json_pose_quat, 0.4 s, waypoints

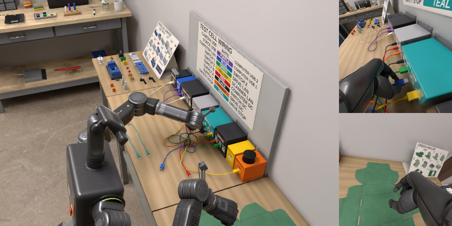R 420 -321 241, 13 22 -97, 86 -51 0, 11, tips 15 28 124, 15 66 126, 7 43 74, -10 40 66, -21 40 59. L 650 330 52, 43 3 -90, 10 -100 1, 4, tips 15 -32 124, 16 -57 126, 7 -45 63, -10 -43 56, -22 -42 51. Base. Camera 6 -899 1183, 28 75 -59, 94 -35 0
{"right": {"position": [0.420, -0.321, 0.241], "rotation": [0.064, -0.861, -0.491, -0.114], "gripper": 0.011, "thumb": [0.015, 0.028, 0.124], "index": [0.015, 0.066, 0.126], "middle": [0.007, 0.043, 0.074], "ring": [-0.010, 0.040, 0.066], "little": [-0.021, 0.040, 0.059]}, "left": {"position": [0.650, 0.330, 0.052], "rotation": [0.005, -0.974, -0.048, -0.220], "gripper": 0.004, "thumb": [0.015, -0.032, 0.124], "index": [0.016, -0.057, 0.126], "middle": [0.007, -0.045, 0.063], "ring": [-0.010, -0.043, 0.056], "little": [-0.022, -0.042, 0.051]}, "base": [0.000, 0.000, 0.000]}

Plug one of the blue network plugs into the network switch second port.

{"right": {"position": [0.420, -0.321, 0.240], "gripper": 0.012, "thumb": [0.014, 0.028, 0.124], "middle": [0.006, 0.043, 0.074], "little": [-0.022, 0.040, 0.059]}, "left": {"position": [0.665, 0.331, 0.052], "rotation": [0.005, -0.974, -0.044, -0.221], "gripper": 0.000, "thumb": [0.018, -0.052, 0.117], "index": [0.020, -0.036, 0.117], "little": [-0.021, -0.041, 0.052]}, "base": [0.000, -0.001, 0.000]}
